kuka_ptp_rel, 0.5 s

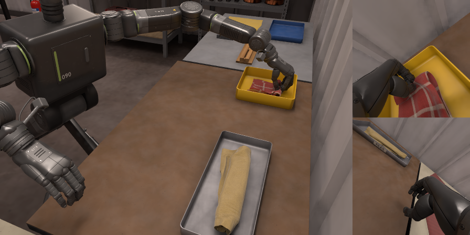R joints 107 86 -94 129 -112 55 -142, 451 -309 97, 13 5 -99, 97 22 14, 38, tips 15 20 124, 21 73 126, 4 73 125, -12 74 122, -28 75 110. L joints 102 58 -108 54 90 -40 16, 651 555 23, 6 2 -100, -96 -26 -7, 0, tips 12 -37 124, 22 -51 126, 4 -53 125, -13 -50 122, -29 -51 110. Torso joints 201. Base. Camera 898 -500 607, -48 65 -59, 80 59 0

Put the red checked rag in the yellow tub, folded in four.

L: PTP_REL {A1 0.07, A2 0.05, A3 0.02, A4 0.04, A5 -0.01, A6 -0.07, A7 -0.02}
L: GRIP(23.1)
L: SET_thumb({thumb_x -1.2, thumb_y 23.5, thumb_z 6.0})
L: SET_index({index_x 0.2, index_y -19.6, index_z 3.0})
L: SET_middle({middle_x -0.2, middle_y -14.1, middle_z 1.6})
L: SET_ring({ring_x 1.2, ring_y -10.3, ring_z -1.4})
L: SET_little({little_x 1.0, little_y -10.6, little_z -0.5})
